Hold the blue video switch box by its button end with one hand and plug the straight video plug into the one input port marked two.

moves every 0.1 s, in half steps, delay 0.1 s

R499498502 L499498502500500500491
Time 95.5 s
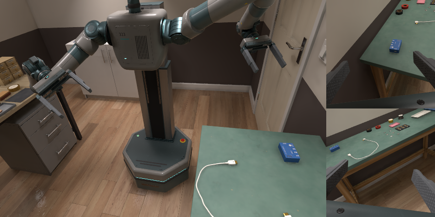C535 R412596403575535444434535434128e323625496 L613600456521549415403499475128e588513450

L499498492501504498500e488486499
L498500473504512495492e476468501
L499502446507522491500e457440506
L500502419514532486491e438436497
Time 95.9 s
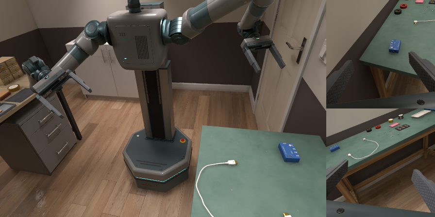C535 R412596403575535444434535434128e323625496 L614601453519549415402500478111e587512450

L500504400516540482500
L497504391519544482491
L494508388519546482500
L493510387519546482491
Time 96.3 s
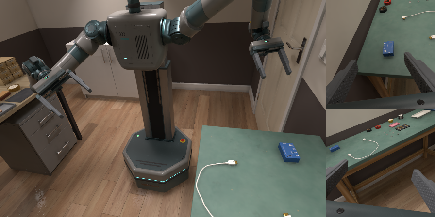C535 R412596403575535444434535434128e323624496 L613602438506555417400510500093e578504448

L490514390521546483500
L486516395521546483492
R499498504 L484516398520546485500
L481518401520546485491
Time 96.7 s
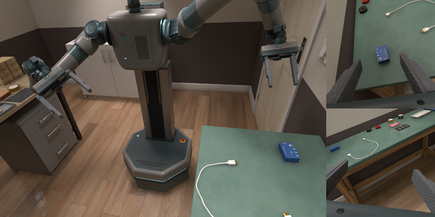C535 R412596403575535444434535434128e323624496 L612604421491564424405517526076e567505438

L480520403520548488500
L475524406520548488491
L470526410520548491500
L466530414520548491491
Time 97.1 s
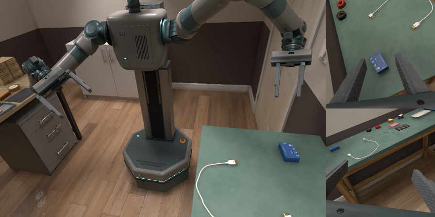C535 R412596403575535444434535434128e323624496 L609608406477573436416519551058e559510430

L461532418519548492500
L457534422518548494493
L450538427518548496500
L447540432518548496500
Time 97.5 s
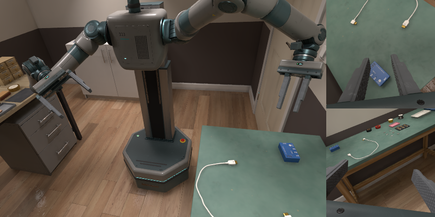C535 R412596403575535444434535434128e323624496 L603613392465580452433515573042e553517423

L437544438517550498500
L431548443516550500500e476560466
L423554449513552503500
L417558457512552504500
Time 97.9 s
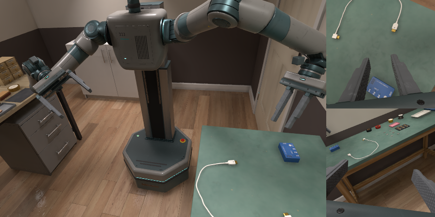C535 R412596403575535444434535434128e323624496 L594620382455584471455507589042e549527417

L406564467509552507500
L397568475507552508500
L400564485504546508500
L412556492501538508500e468550480
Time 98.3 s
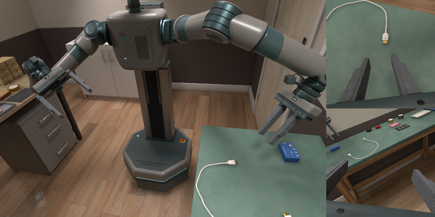C535 R412596403575535444434535434128e323624496 L579631377447584489482501598042e544537412

L437538499501526508500e483532489
L463520501
hold
L495502503500502500500
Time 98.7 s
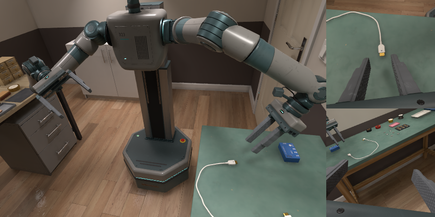C535 R412596403575535444434535434128e323625496 L570637376442582498496500600042e540542410

hold
L499498502
hold
hold
hold
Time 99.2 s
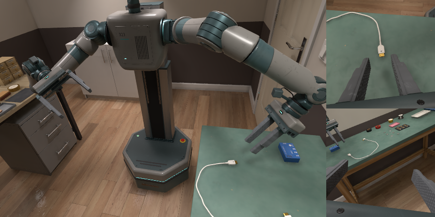C535 R412596403575535444434535434128e322625496 L569637376443582498496500600042e540543410

L500494503
hold
hold
hold
L498500503
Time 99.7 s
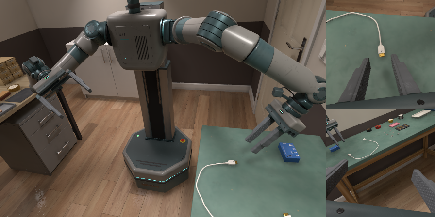C535 R412596403575535444434535434128e323625496 L570637376443582498496500600042e540542410

L488514503500502500500
L475534503500504500500
L456562504498506499500
L443580504
L439586503
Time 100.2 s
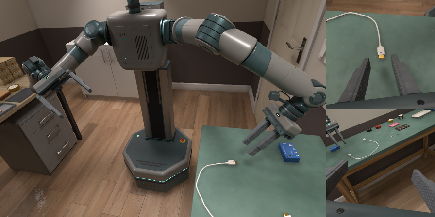C535 R412596403575535444434535434128e323625496 L567641376442582499498500600042e538545409

L442580503e470546486
L456560501
L470540502
L483522502500500500500
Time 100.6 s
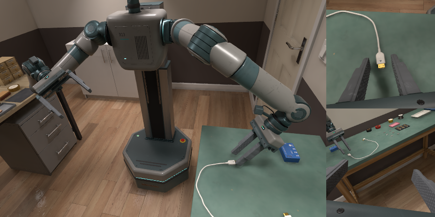C535 R412596403575535444434535434128e323625496 L558654376443582499499500600042e532551407

hold
L496502502
hold
hold
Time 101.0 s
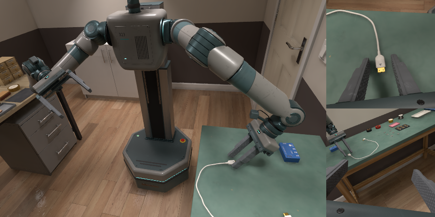C535 R412596403575535444434535434128e323625496 L556657376443582499499500600042e531553406

R520506501500502500485 L500498500500500500491
R544516499498504499471 L500500500500500500460
R579532496 L500500500500500500460
R607544493498506499485 L502498501
R626550492 L502484501
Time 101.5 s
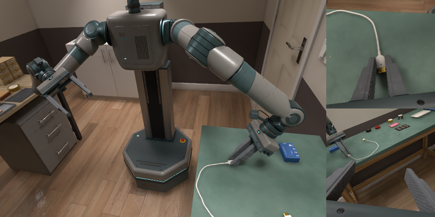C535 R417598403574535443433535435099e325627494 L556657376443582499499500600018e531553406

R634554491500504500486 L500468503500502500500
R636556493500500500500 L496452505501506498500
R636556493500496500485 L491444511504510495500
R636556493501492498500 L488452516507516491500
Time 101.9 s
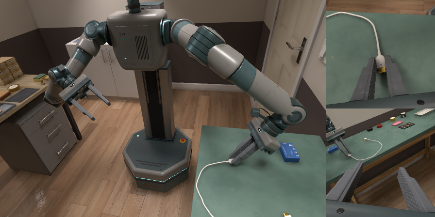C535 R437607401573535441432535436070e340637487 L556654376443582500500500600018e530551407

R636556493501490498485 L485466519513522487500
R636558493501486498500 L480480522515526484500
R637558494503482500496 L476488524516526482500
R637558491503480500500 L473488527516526482500e437502499
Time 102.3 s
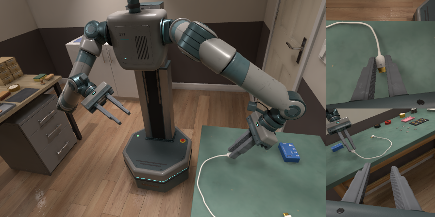C535 R458616399576534445435536433040e356644481 L554648378448585510509495599018e524548406

R637558494503476500500 L470488528516524480500
R637556494503472500500 L466486530517522478500
R636558496503468500500 L461486533519520476500
R635558494504464501500 L454486535520518475500
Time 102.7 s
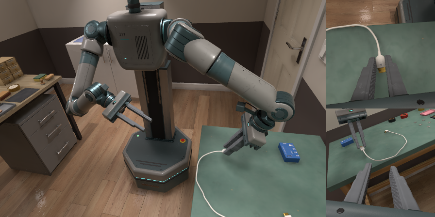C535 R480625398582535456444537426036e370647476 L550646382459588523521485597018e513548406

R635558494504462501500 L450486534520514475500
R635558494504458501500 L442486538523510475500
R631556496506456499500 L439486538523506475500
R612548497506460499500 L442486538520502478500e417514518
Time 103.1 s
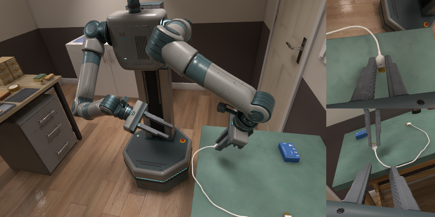C535 R501635397589537474460539417036e383643467 L543645387473590535526472592018e497549408

R588536498504466501500 L450488532516500482500
R554522499 L465490521511498489500
R527510501500488500500
hold
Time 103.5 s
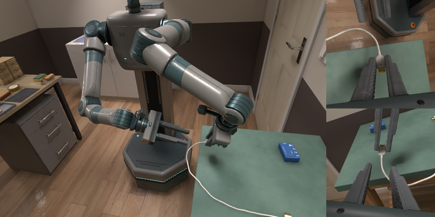C535 R517642396593537493477541412036e396638459 L535643391483588544523460589018e485550411

hold
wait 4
R498496503
R496494505
hold
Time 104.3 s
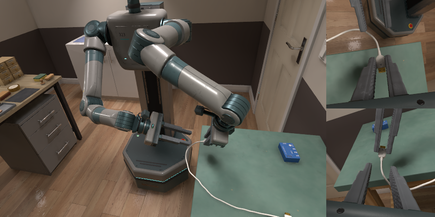C535 R518643396593537495478541412036e398637459 L534643392484588545522459588018e484551412

hold
hold
hold
R517506501
R537516499498498499500
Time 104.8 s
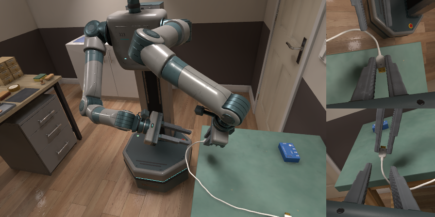C535 R518642396593537495478541412036e397637459 L534643392484588545522459588018e484551412

R558524497497496498500
R567528497497496498500
R557522499
R541516499
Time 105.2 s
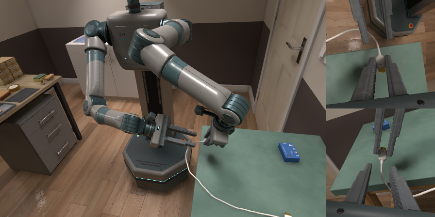C535 R523645395593536496480541411036e404637459 L534643392484588545522459588018e484551412

hold
R509502502
hold
R500498503500500500490
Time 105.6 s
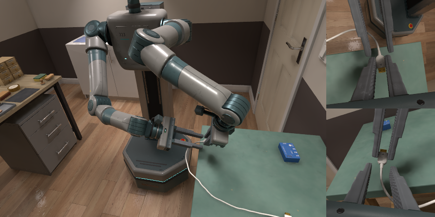C535 R530648395593536496481540410036e409637458 L534643392484588545522459588018e484551412

hold
hold
hold
R498498503500500500474
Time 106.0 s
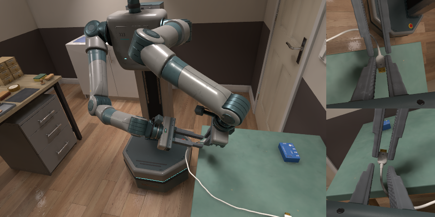C535 R530648395593536496481540411026e409636458 L534643392484588545522459588018e484551412

hold
hold
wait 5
L499498502500500500520
hold
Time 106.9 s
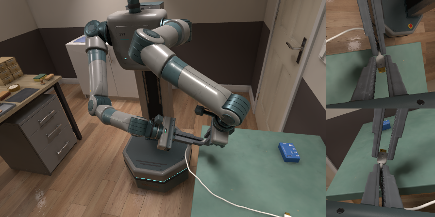C535 R530648395593536496481540411005e409637458 L534643392484588545522458588018e484551412

hold
hold
L499494502
L501482496
L504464488498500499507
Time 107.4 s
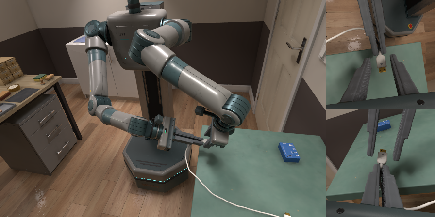C535 R530648395593536496481541411005e409637458 L534643392484588546522458588038e484551411

L511438473497498500500
L517420465499494502504
L520430475500482503500e550466491
L520452491502468504503
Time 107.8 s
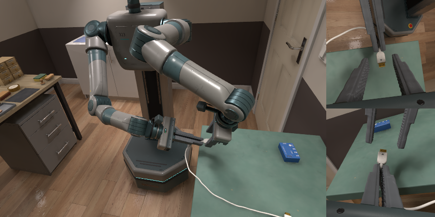C535 R530648395593536496481540411005e409637458 L535636388483588545522459589047e486547411

L521478506502456504500
L520492513502450504500
L525498517503448502500
L526500518502448501505
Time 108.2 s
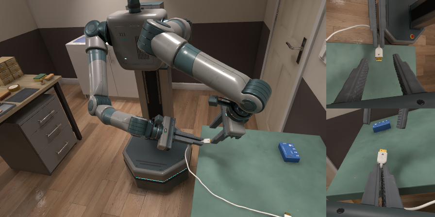C535 R530648395593536496481540411005e409636458 L539631387473587541505458591050e493544410

L529502518502448501500
L531502519500448500503e546492493
L536502519500448500500
L539502518500448497503
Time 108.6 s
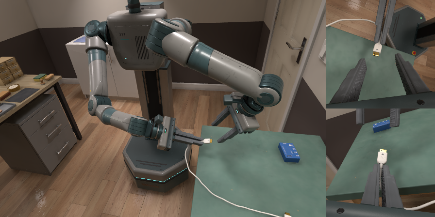C535 R530648395593536496481540411005e409636458 L543631390462586533480457588058e500543409

L544504519501448496500
L546504519499448494503
L551502520499450494500
L555502521498450493504
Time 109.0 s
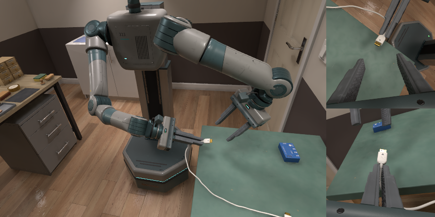C535 R530648395593536496481540411005e409636458 L550632392456587521456458579064e506542408

L562504518496450492500
L568504518494450488504e541492499
L575504518493450487500
L581504520491450485504
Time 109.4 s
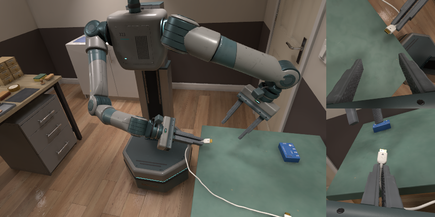C535 R530648395593536496481541411005e409636458 L559633395455589508435461565072e512541408

L588502521490452484500
L596502520488452483500
L605502519486454482500
L613502518483456479500
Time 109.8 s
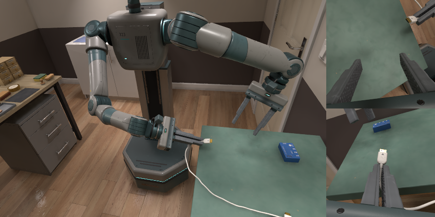C535 R530648395593536496481540411005e409637458 L572634397462592492417470547076e519540408

L623502518479458478500
L629502518473462476500e573498507
L639500518467466477500
L640498516465470477500
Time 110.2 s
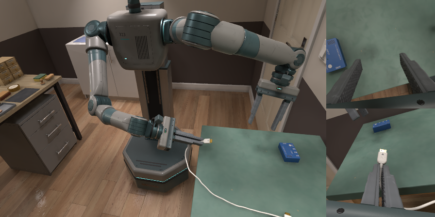C535 R530648395593536496481540411005e409637458 L590635400476594476406483529076e528540409

L626496515469476481500
L601496511474482485500
L563496507483488489500
L533496503489494494500
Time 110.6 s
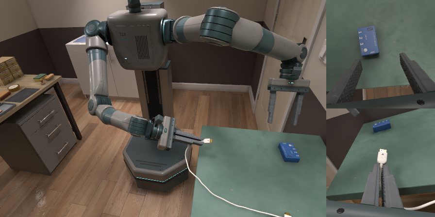C535 R530648395593536496481540411005e409636459 L610635402490590458401497517076e542539411

hold
hold
hold
hold
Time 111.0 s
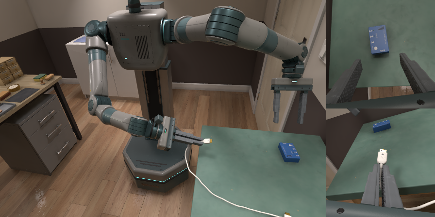C535 R530648395593536496481540411005e409636459 L615635402493588453401500514076e546539412

L498516493
L496538482
L494568465
L495588455
L493596451
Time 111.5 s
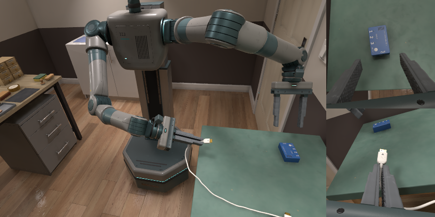C535 R530648395593536496481540411005e409636459 L615639399493588453401500514076e546542411

L492590455
L493568467
L493546477
L496524489
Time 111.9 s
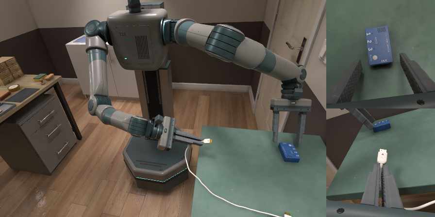C535 R530648395593536496481540411005e409636459 L614654392493588453401499515076e546552409

hold
hold
hold
hold
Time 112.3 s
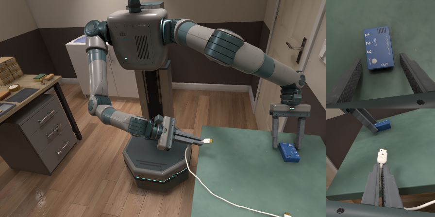C535 R530648395593536496481540411005e409636459 L613657390493588453401500514076e546555409

L499498502498500499489
L499500502498500499460
L499500502498500499460
L499500502501500498490
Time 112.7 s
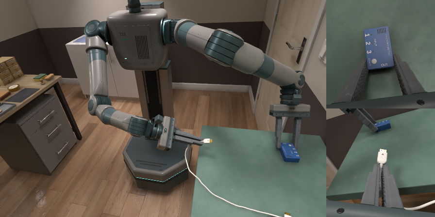C535 R530648395593536496481540411005e409636459 L613657390493588453401500514049e546555409

L499500502501500498490
R499498502498500499500 L499496502500500500490
R500498500494500501500 L498476503
R500496500487498500500 L493456502500502500500
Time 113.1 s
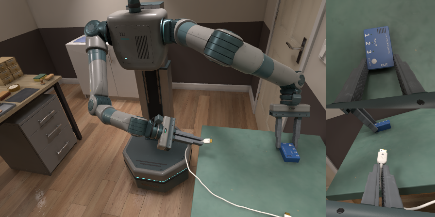C535 R530648395593536496481540410005e409636459 L613657390493588453401500514049e545555409

R500496500479496501500 L483446502500514500500
R500494500470496502500 L470452502500530503500
R502494501465494503500 L461466505501544506500
R503494500462494503500 L455480505502550507500
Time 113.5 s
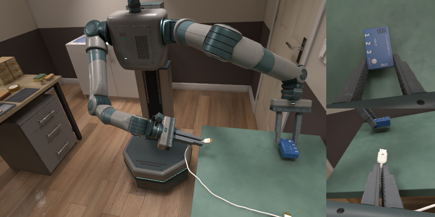C535 R530648395593536494482532407005e408637459 L612651390491588454402500520049e544551409

R503494500462494503500 L452486506502552507500e515500504
R500494500463494501500 L449488506501554506500
R500494500463494501500 L449488506499554507500
R500494503463494501500 L451488507499554507500
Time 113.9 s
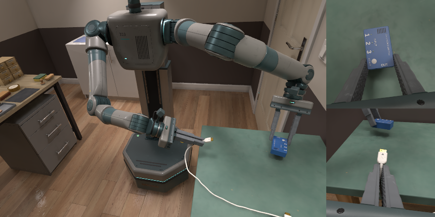C535 R531647394593536490485510402005e407637459 L604649390474588460413496549049e546550409

R502494501462494503500 L451490507499554507500
R502492501462494503500 L453490508499554507500
R502492501462494503500 L453490508499554507500
R500492500462494503500 L453490508499554507500
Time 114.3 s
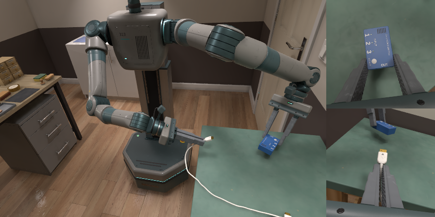C535 R531647394593534486488490401005e406638459 L596648391461587470431494572049e546551409

R500494500462494503500 L453490508499554507500
R502492501463494501500 L453490508499554507500
R502492501463494501500 L453490508499554507500
R502492501462494503500 L454492510498554506500e495512496
